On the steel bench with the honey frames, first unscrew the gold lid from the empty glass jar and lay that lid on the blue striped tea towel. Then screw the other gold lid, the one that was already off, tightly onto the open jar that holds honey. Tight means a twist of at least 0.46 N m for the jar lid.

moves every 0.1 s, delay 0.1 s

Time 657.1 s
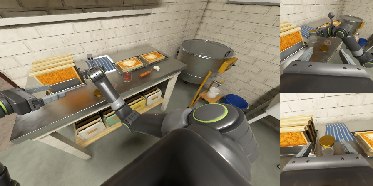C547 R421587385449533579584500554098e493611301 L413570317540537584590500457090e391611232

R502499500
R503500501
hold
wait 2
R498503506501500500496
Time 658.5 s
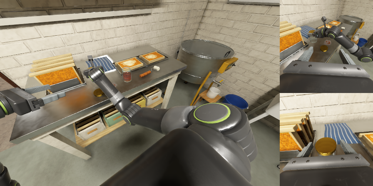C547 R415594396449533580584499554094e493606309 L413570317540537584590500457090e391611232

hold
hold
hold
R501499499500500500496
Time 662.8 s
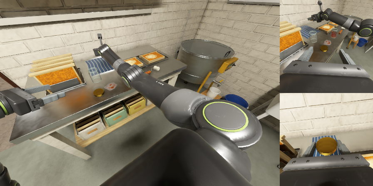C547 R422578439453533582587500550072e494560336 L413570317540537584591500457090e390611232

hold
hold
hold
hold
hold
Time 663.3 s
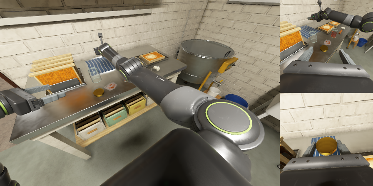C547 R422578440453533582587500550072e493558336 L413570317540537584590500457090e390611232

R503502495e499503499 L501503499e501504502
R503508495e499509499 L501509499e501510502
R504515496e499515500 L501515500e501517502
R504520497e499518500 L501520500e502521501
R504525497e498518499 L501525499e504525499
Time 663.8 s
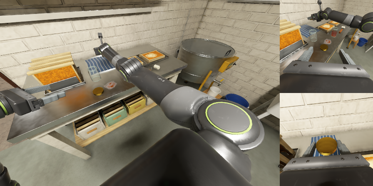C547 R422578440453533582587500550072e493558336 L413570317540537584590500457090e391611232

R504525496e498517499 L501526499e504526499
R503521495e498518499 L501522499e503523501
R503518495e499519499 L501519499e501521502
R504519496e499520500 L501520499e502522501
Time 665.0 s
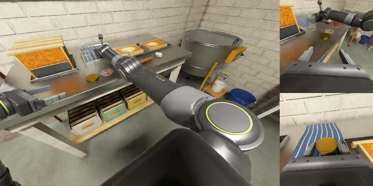C547 R422579440453533582587500550072e493559336 L413571317540537584591500457090e391612232

hold
hold
R504499496
hold
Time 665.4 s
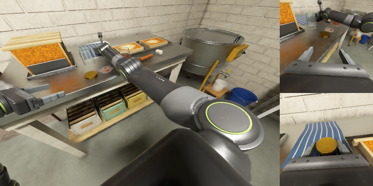C547 R422577440453533582587500550072e493558336 L413569317540537584590500457090e390610232

L501500500
R503500496
R503502496
R503505496
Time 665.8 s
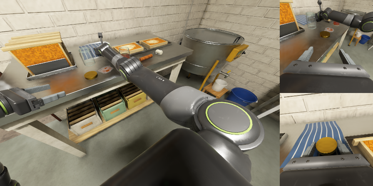C547 R422578440453533582587500550072e493557336 L413570317540537584590500457090e390611232

R503504496
R504504496
hold
hold
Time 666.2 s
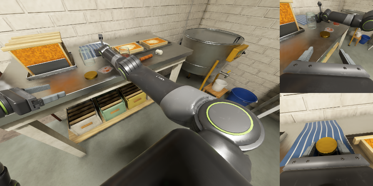C547 R422580440453533582587500550072e492556336 L413570317540537584590500457090e390611232

hold
hold
R503499496501500500514
hold
hold
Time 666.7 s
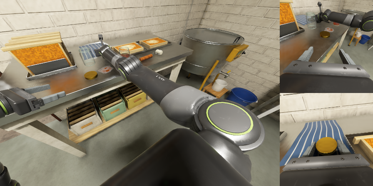C547 R422580440453533582587499550072e492556336 L413570317540537584590500457090e390611232

hold
hold
hold
hold
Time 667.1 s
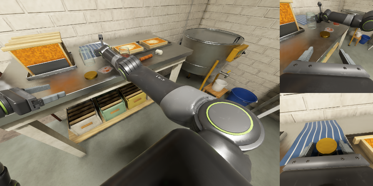C547 R422580440453533582587499550086e492556336 L413570317540537584590500457090e390611232

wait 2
R504497496 L501496499
R504492496e501497500 L501492499e501493501
R504486496e500487500 L501488500e502489500
R503480496e499482500 L501484499e503486500
R504481495e500482500 L501481499e501483501
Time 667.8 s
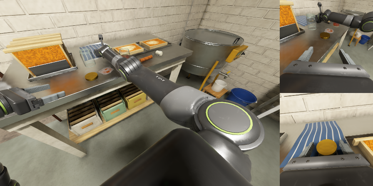C547 R422580440453533582587499550086e493556336 L413570317540537584590500457090e390610232

R504476496e500479500 L501476500e500478502
R504473496e500479500 L501473499e500476503
R504472496e501480500 L501473499e499475503
R504473496e500480500 L501474499e500477503
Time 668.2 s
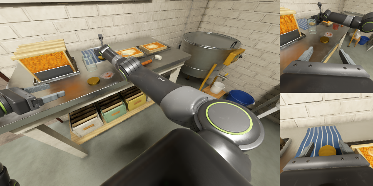C547 R422579440453533582587499550086e493557336 L413568317540537584590500457090e390608233

R504476496e500478500 L501477500e501479502
R504479496e499477500 L501478500e502480501
R504478496e499476500 L501478499e502480501
R503477495e499477500 L501478499e501480501
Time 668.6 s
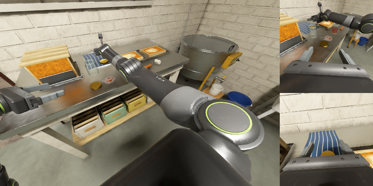C547 R422579440453533582587499550086e493558336 L413568317540537584590500457090e390609233

R504476495e500479500 L501478499e501480502
R504478495e499478500 L501479499e502480501
R504478496e499476500 L501478499e502480501
R504477495e499477500 L501477499e501479502
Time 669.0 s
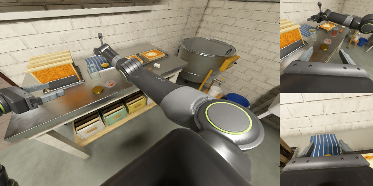C547 R422579440453533582587499550086e493557336 L413568317540537584590500457090e390608232

R504476495e499477500 L501477499e501479502
R504477495e499477500 L502477500e501479502
R504477496e499476500 L502477500e502479502
R504477496e499476500 L501477499e501479502
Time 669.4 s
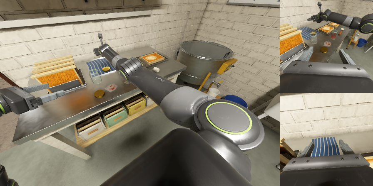C547 R422578440453533582587499550086e493558336 L414568317540537584590500457090e390609233

R504478496e499477500 L501479499e501481501
R504479495e499479500 L501480499e502482501
R504479495e499478500 L501480499e502481501
R505478495e499478500 L501478499e502480501
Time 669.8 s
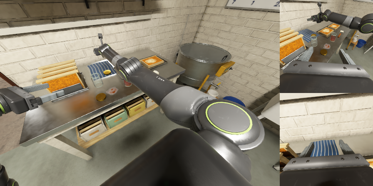C547 R422578440453533582587499550086e493558336 L414568317540537584590500457090e390609232

R505478495e499477500 L501478499e502480501
R505476495e499476500 L501477499e501479502
R504477495e499475500 L501478499e502480502
R504478495e499476500 L501478499e502480502
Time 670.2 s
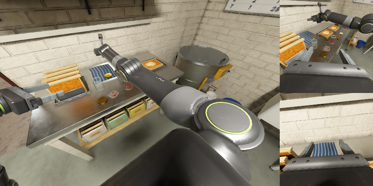C547 R422578440453533582587499550086e493557336 L414568317540537584590500457090e390608232

R504480495e499475499 L501480500e503481501
R505483495e498474499 L502483500e505484500
R505486495e499481499 L502487499e504488500
R504490495e499491500 L501492499e502493501
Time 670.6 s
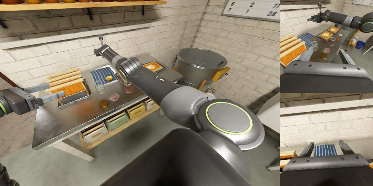C547 R422580440453533582587499550086e493557335 L414570317540537584590500457090e391610232

Re500497500 L501496499e500497502
Le500499502
hold
hold
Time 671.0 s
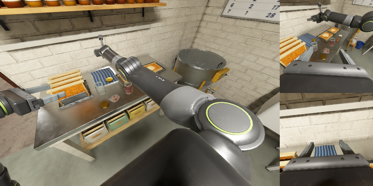C547 R422580440453533582587499550086e493556335 L414570317540537584590500457090e391611232

hold
R506501490497501502524
R506503485494502503500
R507509478490503505500
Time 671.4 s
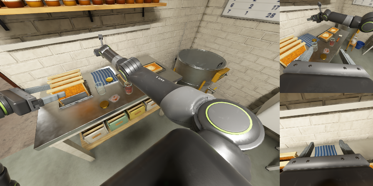C547 R423581438453535581587502549086e495567335 L414570317540537584590500457090e391611232

R506509472486505507500
R507515465482507509500
R507516460479509510500
R507521458477511510500
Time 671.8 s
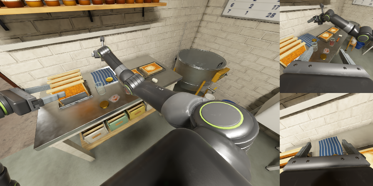C547 R425586426456547576590523538110e498583331 L414570317540537584590500457090e390611232

R506522458477512510500
R507524458477513509500
R507525458477514508500
R506526459478515507500
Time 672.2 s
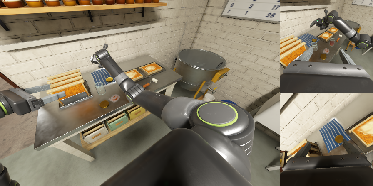C547 R427596407460566564589545509110e498593325 L414570317540537584590500457090e390611232

R506527459478516507500
R506529458478517506500
R506531459479517505500
R506533459479518504500
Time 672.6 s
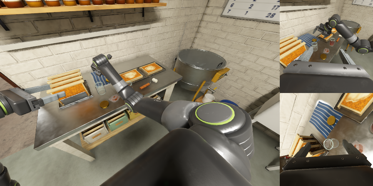C547 R430608390467580549582551473110e496600318 L414570317540537584590500457090e390611232

R506534460479519503500
R506536460480520502500
R505537460481520501500
R505535463482519500500
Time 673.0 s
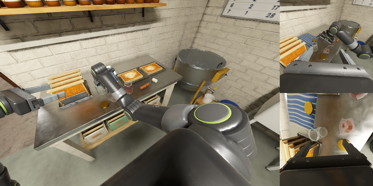C547 R432626370476592530563538432110e495607310 L414570317540537584590500457090e391611232

R505532467484517499500
R504526473487514499500
R504519479491510499500
R503511487495506499500
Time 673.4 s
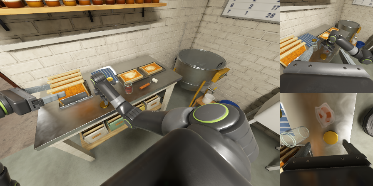C547 R433638358482597515547522414110e495611304 L414570317540537584590500457090e391611232

hold
hold
R501501500499500500486
R500508500496500496500
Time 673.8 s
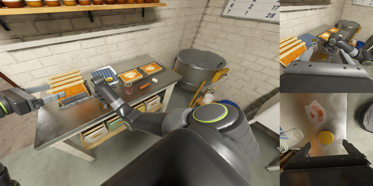C547 R433639357483598514545520413110e495611304 L414570317540537584590500457090e391611232

R498515501494500492500
R497521502492500490500
R497525501491500490500
R500523500494500493500
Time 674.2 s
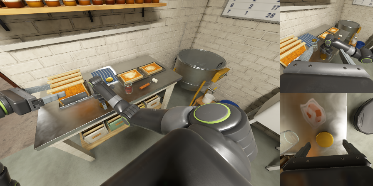C547 R432648358496600504546505412110e490601310 L414570317539537584591500457090e391611232

R502518499
R502511499
R502505498
R502502499
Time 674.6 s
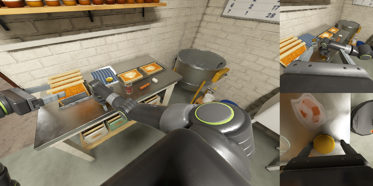C547 R431654358500600500546500411096e489599311 L414569317540537584590500457090e391611232

hold
R502502499500500500500
R502502499500500500460
R502502499500500500460
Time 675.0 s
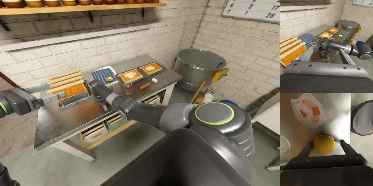C547 R431654358500600500546500411096e489599312 L413570317540537584590500457090e390611232

R502502499500500500460
hold
hold
R502502499500500500460
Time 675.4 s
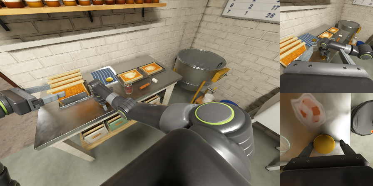C547 R431654358500600500547500411072e488599312 L413569317540537584590500457090e390611233

R502502499500500500490
R502502499500500500490
R502502499500500500490
hold
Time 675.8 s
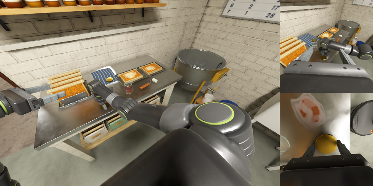C547 R431654358500600500547500411071e489599312 L413569317540537584590500457090e390611232

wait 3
R502493500 L501499500500500500520
R503482501
R505468505502500502500
R509460510504500504500 L503500500
R514458519506500505500 L505509505501501500500
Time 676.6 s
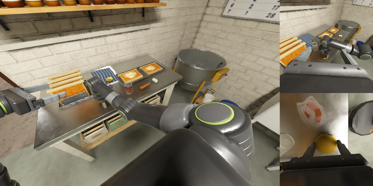C547 R433643360497600503546504412071e491600312 L414570317540537584590500457110e391611232

R517459526507500506500 L507520513502501499500
R521462530507500506500 L509529521503502499500
R524465531506500506500 L511536526503502498500
R529471531505500504500 L511539527503502498500
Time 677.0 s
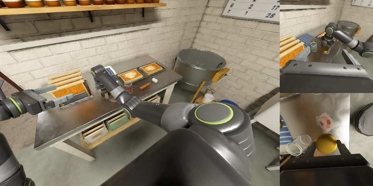C547 R440628371489599512546516412071e498600319 L416580324542534584589500455110e404620235

R535477531 L511540527504502498500
R539485531 L512540527504502498500
R540491531499500498500 L513540528503502498500
R540496528498500497500 L514539529503502498500
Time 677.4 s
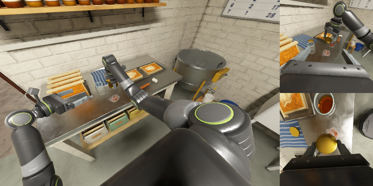C547 R455619385487598515545520413071e508597330 L421598336546528584588499452110e420627237

R537498524498500497500 L516538529504502498500
R530500519498500497500 L518536529504502499500
R521499513 L520534530503501499500
R511499505500500499500 L523532530503501498500
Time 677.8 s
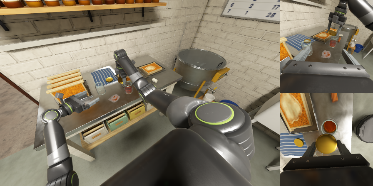C547 R469619395492599512546514412071e516593336 L428615350550522584586500449110e431627242

R504500500500500499500 L525529530504502498500
L527527531503501498500
L529526531503501498500
L529522529503501499500
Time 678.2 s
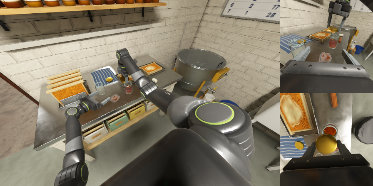C547 R471619396492599512546514412071e516593336 L440628364553516583585499447110e438623251

L527518526502501499500
L521513520502501499500
L514509513
L506504506
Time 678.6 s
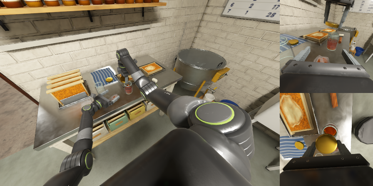C547 R471619396492599512546514412071e516593336 L451637375555512583584500445110e439616259

hold
hold
hold
hold
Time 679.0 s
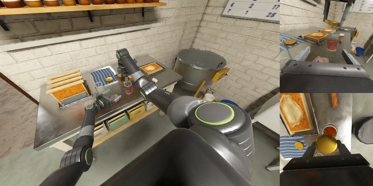C547 R471619396492599512546514412071e516593336 L452638376554512583584500445110e439615260

hold
R499498498 L500497498
R498498497
L500497497
hold
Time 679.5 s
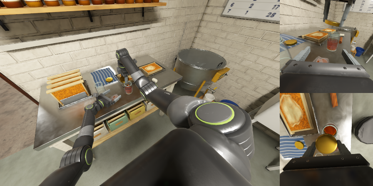C547 R470619396492599512546514412071e516593336 L452637376554513583584500445110e439615260

hold
R506503499496500498500
R512508499493500496500
R514513500493500495500
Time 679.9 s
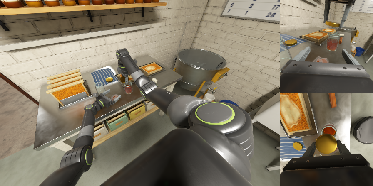C547 R473621396495600506547508412071e516591337 L452637376554512583584500445110e439616260

R513516500494500495500
R508515499496500497500
R503512498
R501509498
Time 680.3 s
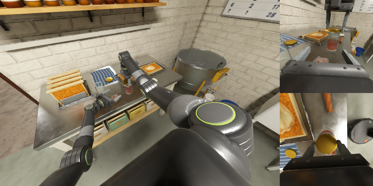C547 R476628397500600500547500412071e516591337 L452637376554513583584500445110e439616260

R500506498
R500505498
R500506498
R500506498
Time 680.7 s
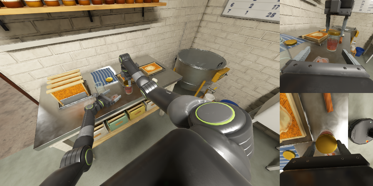C547 R476632397500600500547500412071e517592337 L452637376554512583584500445110e439616260

R500506498
R500506498
hold
hold
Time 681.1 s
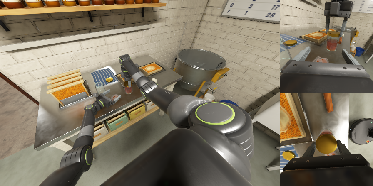C547 R476632397500600500547500412071e516592338 L452637377554512583584500445110e439616261

R500506498500512500500
R500506498500525500500
R500506498499539500500
R500506498499550500500
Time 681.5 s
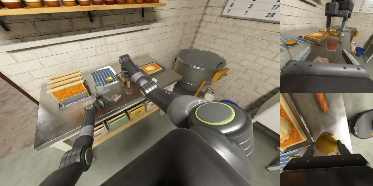C547 R476632397500600500514500401071e516592338 L451637377554512583584500445110e439615261

R500506498500555500500
R500506498500555500500
R500506498499555501500
R500506498499555501500
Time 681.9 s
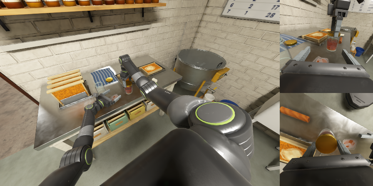C547 R476632397500600500429501429071e516592337 L451637377554512583584500445110e439615261

R500506498500555501500
R500506498500555501500
R500506498500556501500
R500506498500554501500
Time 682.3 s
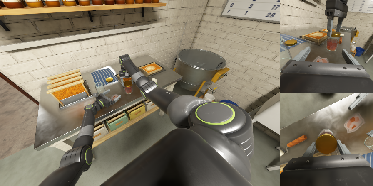C547 R476632397501600500400501504071e516592337 L452637377554512583584500445110e439615261

R500506498500543501500
R500505498500530501500
R500502498500517501500
R499497498
